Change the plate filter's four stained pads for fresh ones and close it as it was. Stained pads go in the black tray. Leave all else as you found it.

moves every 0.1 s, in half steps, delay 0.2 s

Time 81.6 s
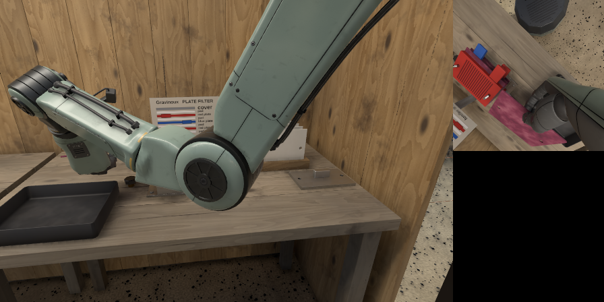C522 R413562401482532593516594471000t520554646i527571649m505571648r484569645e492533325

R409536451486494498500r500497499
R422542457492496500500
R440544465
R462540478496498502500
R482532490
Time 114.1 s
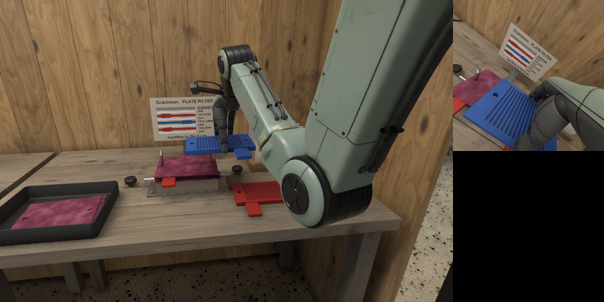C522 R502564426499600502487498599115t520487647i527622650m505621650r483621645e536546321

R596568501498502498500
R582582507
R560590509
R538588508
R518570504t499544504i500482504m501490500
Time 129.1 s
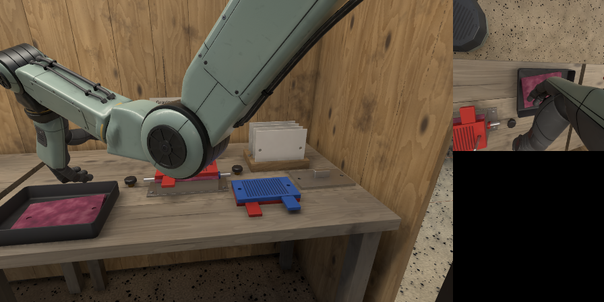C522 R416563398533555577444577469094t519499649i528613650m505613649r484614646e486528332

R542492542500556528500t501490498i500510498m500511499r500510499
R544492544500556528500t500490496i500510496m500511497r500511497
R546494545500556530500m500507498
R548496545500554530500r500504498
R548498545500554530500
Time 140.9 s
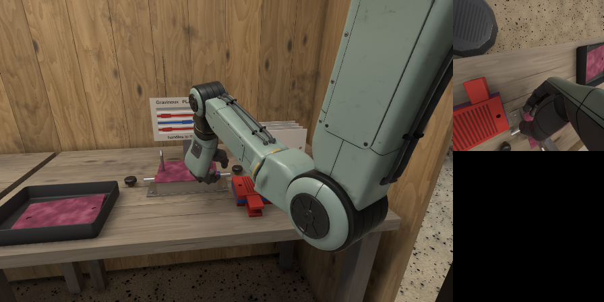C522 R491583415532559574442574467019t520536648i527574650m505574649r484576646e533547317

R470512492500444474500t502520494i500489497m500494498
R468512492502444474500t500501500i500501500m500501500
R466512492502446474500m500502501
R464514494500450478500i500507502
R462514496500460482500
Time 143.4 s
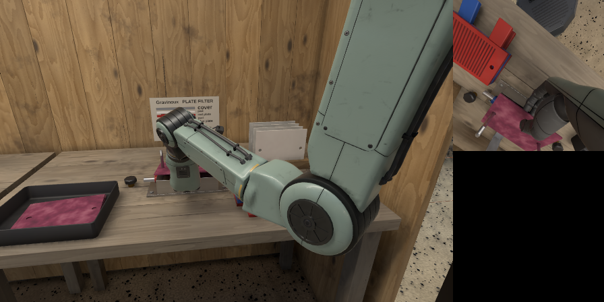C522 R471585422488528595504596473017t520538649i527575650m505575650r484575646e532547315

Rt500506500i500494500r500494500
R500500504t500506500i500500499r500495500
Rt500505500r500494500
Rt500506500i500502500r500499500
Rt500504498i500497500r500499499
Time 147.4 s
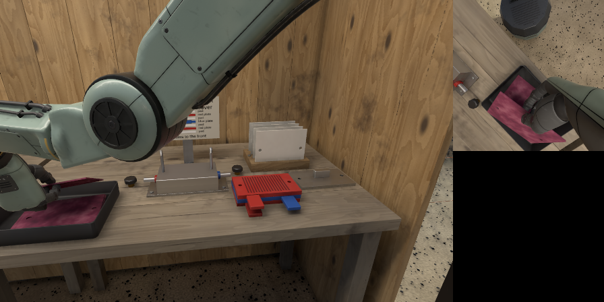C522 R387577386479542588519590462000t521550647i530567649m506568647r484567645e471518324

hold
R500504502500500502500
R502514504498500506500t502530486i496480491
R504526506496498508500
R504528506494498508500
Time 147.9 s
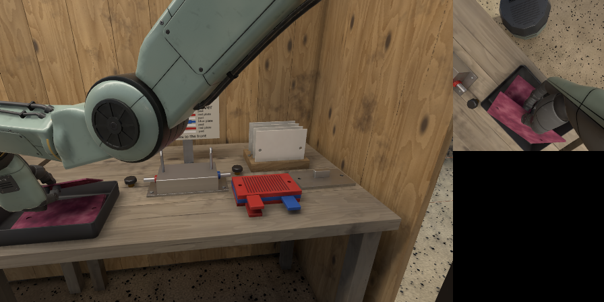C522 R387579386478543588518590461000t521550647i529567649m506568647r484567645e472519325

R504526504494498506500t502520492i499486495m500497499r500498499
R502522502t501505499i501496499m500499500r500499500
R500516500500500502500t501500500i501500500m500501500r500501500
Rt500500499i501500500r500501500
R502498496t500500499i500501500m500501500r500502500
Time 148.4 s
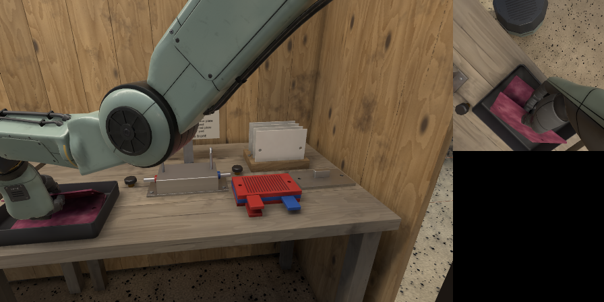C522 R388586388475545586514590458001t521549648i528568650m505569648r484567645e474521326

R504490486t500500499m500501500
R508486476t500497500i500503499m500504500r500504500
R510482470t500488500i500508499m500509501r500508500
R510482468t499488500i499509499m500509501
R506484472t499492501i499506501m500506502
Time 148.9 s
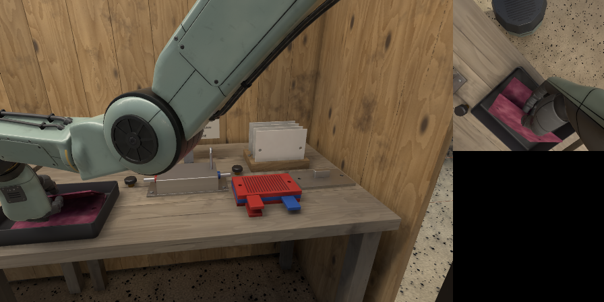C522 R389583383474545586514589458010t521544648i528573649m505574648r484572645e477524323

R506490480t499497501i499500501m500502501
R502494490m500499501
Rm500498500
Rm500497500
hold
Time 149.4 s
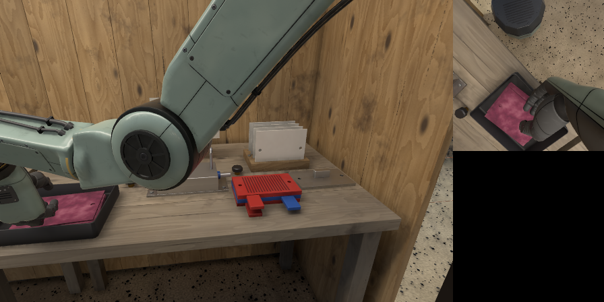C522 R390581378475544586514590458022t519536649i527577650m505578650r484577645e479526321

R502494500t500502500i500497500r500498500
R502476496t500501500i500499500m500501500r500497500
R506460496t501509498i500494499m500498500
R518452504500502502500t500501500i500499500r500499500
R538452516498508504500t500504499i500497499m500499500
R566456535496516508500t499497501i500502500m500499500r500501500
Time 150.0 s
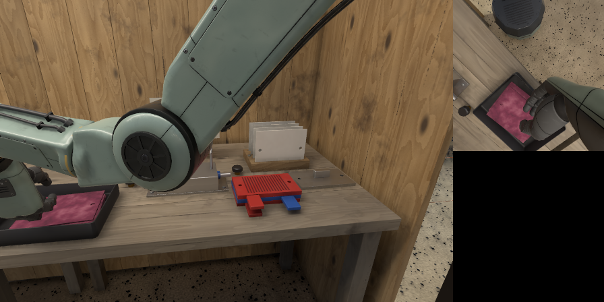C522 R391574378474545586514590458015t520541648i527573650m505576650r484574645e481527320

R585462549496526514500i500501500m500499500r499500500
R593470557494540522500r499500500
R593478559490548526500t500499500r500499500
R589484557490552528500r501500500
R583486555492554530500
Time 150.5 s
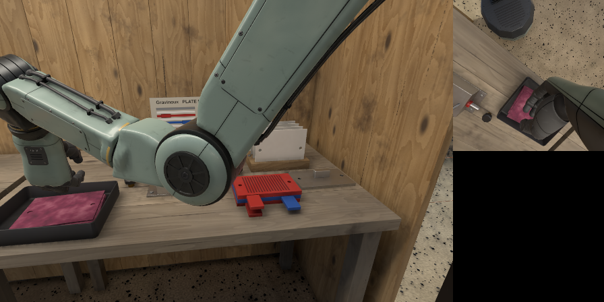C522 R413564389489547587490587452016t519539649i527574650m505574650r483574645e495535325

R583488553492556530500
R583490553492554530500
R583492557492554532500
R583492557492554532500
R583492557494554532500
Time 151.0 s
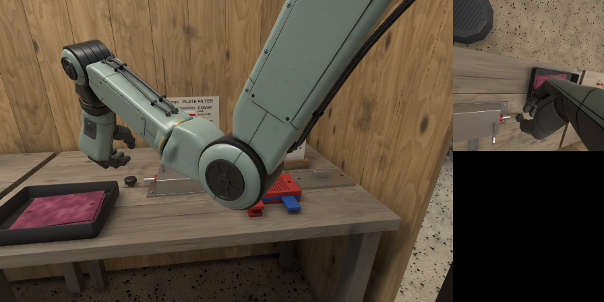C522 R437561404517557580442572461016t519538649i527574650m505574650r484574645e508539329

R583494557494552532500
R585494555494552532500
R585494557496552532500
R587496557498552532500
R587496557498552534500
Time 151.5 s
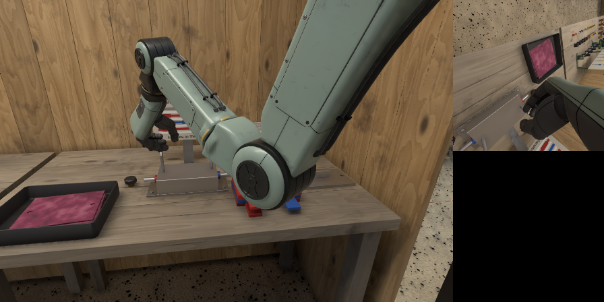C522 R462559419534571561411546496016t519538649i527574650m505574650r484574645e519542332

R587496557498552534500
R589496557498550534500
R589498557500550534500
R589498557502550536500
R591498557502550536500
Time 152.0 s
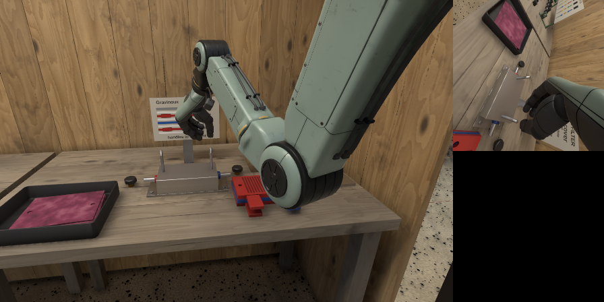C522 R486559435533585541410515541016t519538649i527574650m505574650r484574645e529543334

R591500555502550536500
R591502555504550536500
R591502555506548536500
R593502555508548536500
R595504557508546536500
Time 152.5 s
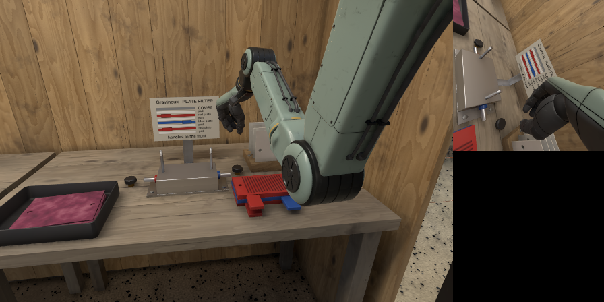C522 R511560450517594529440487579016t519538649i527574650m505574650r484574645e537543335

R601506559510542534500
R601506561510536528500
R593508557508526520500
R579510549504516512500
R558510535502508504500
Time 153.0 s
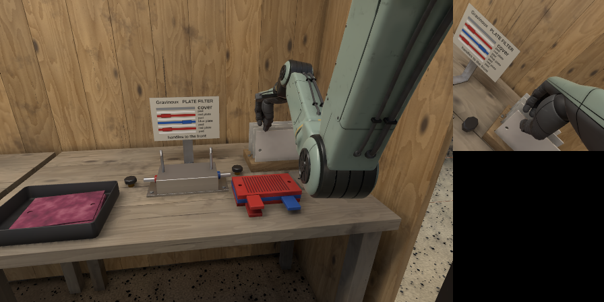C522 R538561466497595532482468593016t519538649i527574650m505574650r484574645e544542340

R534508522502504500500
R512504510
hold
hold
R498512498
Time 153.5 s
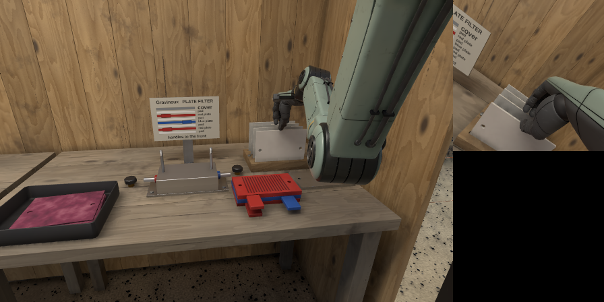C522 R549563474495594534489466593016t519538649i527574650m505574650r484574645e547540344

R500526498
R500530496
R500526496t500501500i500499500m500499500r500499500
R500522498t500504500i500496500m500496500r500495500
R500516500m500496500
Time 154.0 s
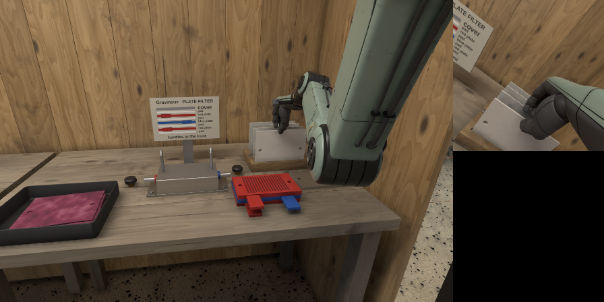C522 R549568473496594534489466593016t519538649i527574650m505574650r484574645e547541342

R500508500t500504500i500496500m500496500r500495500
Rt500504500i500496500m500496500r500495500
Rt500504500i500496500m500496500r500495500
Rt500504500i500495500m500495500r500495500
Rt500499500i500495500m500495500r500501500
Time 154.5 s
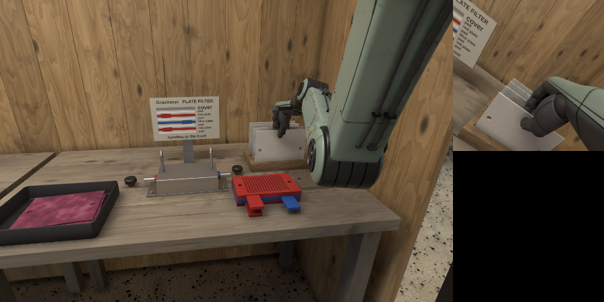C522 R549571473496594534489466593005t519544649i527568650m505568650r484568646e546541342

Rt500502500i500498500m499500500r500499499
Rt501515495i500494497m500498498r500497499
Rt503529488i499488494m500495496r500496498
Rt505537482i499482491m501491495r500495498
Rt505534483r501494497
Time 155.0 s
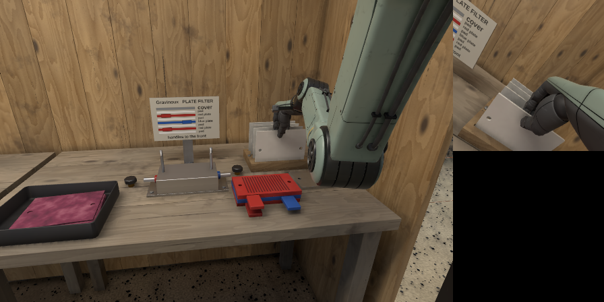C522 R549571473496594534489466593000t519545649i527565650m505565649r484566646e546541342

Rt505533484i499481491m501490495
hold
hold
R500498502t503533484r500495498
hold
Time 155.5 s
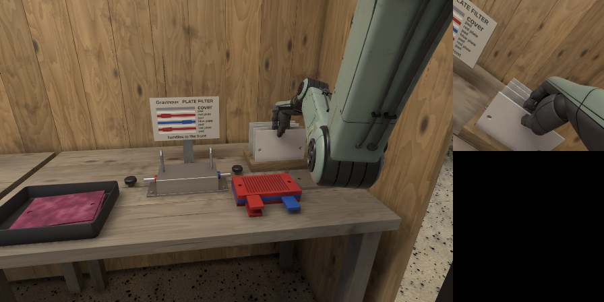C522 R549571473496594534488466593000t521547648i531564649m505565649r484566645e547541342

hold
hold
R500494502490500498500
R500486504480500496500
R500476506472500496500
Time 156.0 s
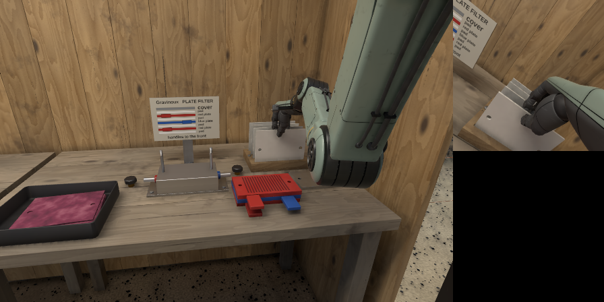C522 R549570473496595531488469594000t521547648i531564649m505565649r484566645e547540344

R498470506468502498500
R498460504474502498500
R500452500484500498500
R498440496494498498500
R494434492498496496500
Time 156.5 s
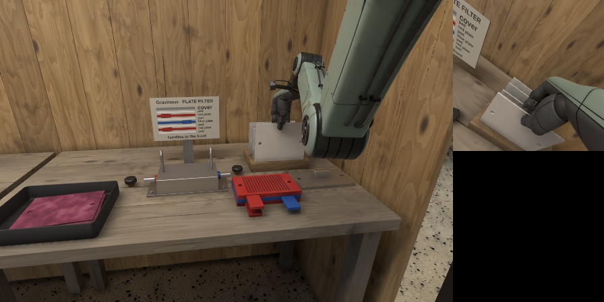C522 R549561473499600508488492599000t521547648i531563649m505564648r484564645e548533358

R480440480500488490500t503534484i495481491m501492496r501496498
R464452466500478480500
R452468455498466470500
R447476453498458464500
R446484455498454462500
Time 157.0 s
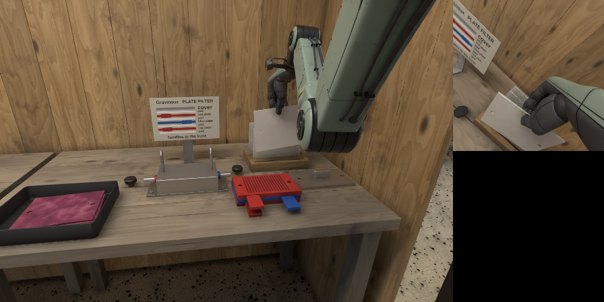C522 R543547466513599509471495596000t521547648i530564649m506564648r484564644e544533359

R448492457498452460500
R448498459500450460500
R448500459500450460500
R448500457500452460500
R448502457500454460500
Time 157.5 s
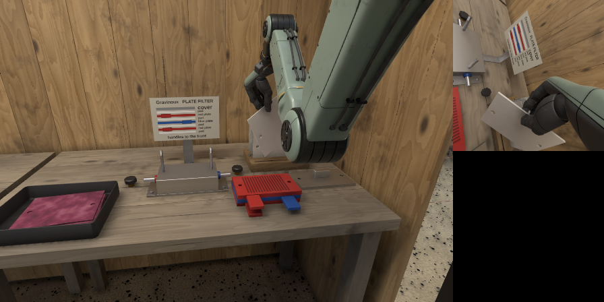C522 R530544455542588523433513573000t521547648i530564649m506564648r484564644e536536353

R448506459500452462500
R448506461500452462500
R450508461502452460500
R450508461502452460500
R450510463502452462500i496480490m500492497
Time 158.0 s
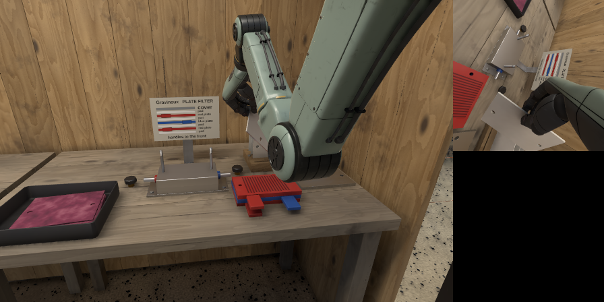C522 R516544445556567548417542537000t521547648i530564649m506564648r484564644e530540343

R450512463502452462500
R452512465502452462500
R452514467504452462500i501482492r500499500
R452516467504454462500
R452516469504454460500
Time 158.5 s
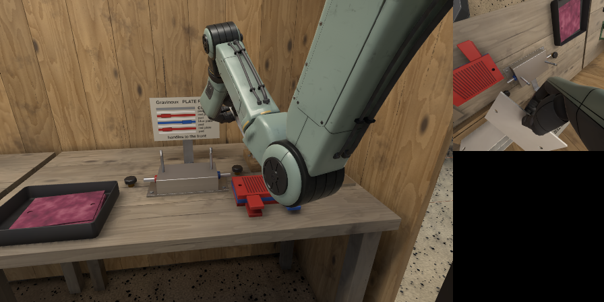C522 R502547436548545575430571503000t518547648i524564649m505563649r484563644e527543332

R452516471504452460500
R454518471504452462500
R456520474506452462500
R456522476506452460500
R454526477506454460500
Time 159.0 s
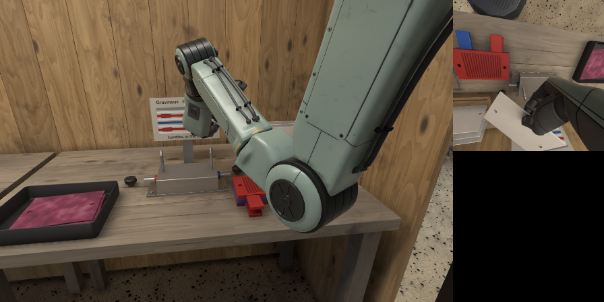C522 R488551429522526594466592482000t519547648i526564649m505564649r484563644e528546322

R452532479508456462500
R450540481506460468500
R452546483504468474500
R466544490504482484500i500481491m501492496r500498499
R482536494502492494500
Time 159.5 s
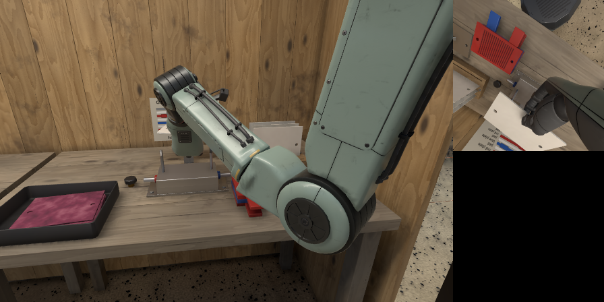C522 R473560424491518598505598483000t519547648i526564649m505564649r484563644e531547316

R494520496
R500506498
hold
R500500500
hold
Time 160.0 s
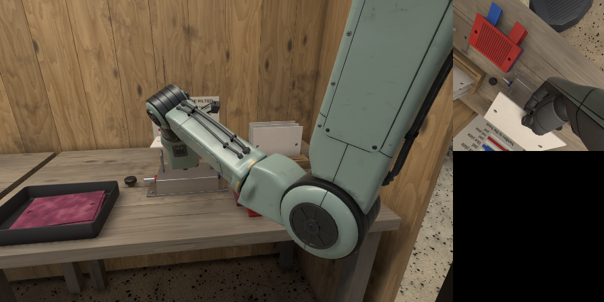C522 R471565423488517598509598484000t519547648i526564649m506564649r484563644e531547315

hold
R500500500
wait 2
R500514502
R500526502498502498500
R500528502498504498500
R498526500
R500520500
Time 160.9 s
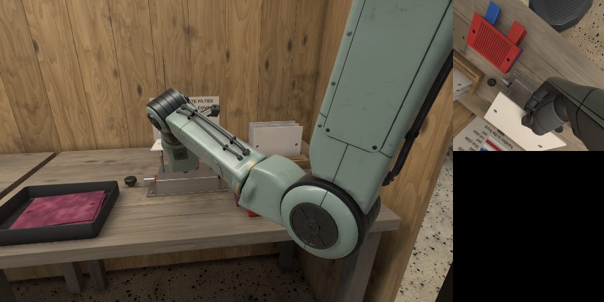C522 R471569423489518598509598483000t519547648i526564649m506564649r484563644e531547315

R502516500
R500514500
R500514500498500500500
R500508500
R500502500
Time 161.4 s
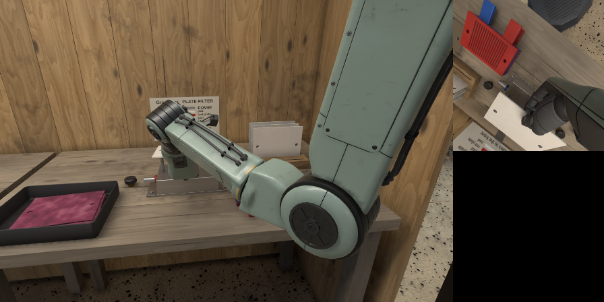C522 R471574423490518598509598483000t519547648i526564649m506564649r484563644e531547315

hold
hold
R500516500498500500500
R500532500494500500500
R500540500490500500500
R500538502488500498500t504526489i500485494m500494497r500499500
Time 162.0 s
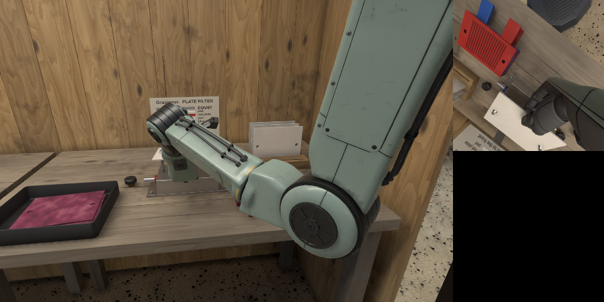C522 R471578423490520597509598481000t519547648i526564649m506564649r484563644e531547315

R500528502488500498500t501509497i500495498m500498499
R498514502488500500500t500499500i499500500m500501500r500501500
R500506500492500500500i499501500
Ri500501500m500501500r500502500
R500500500t500500499i500501500m500501500
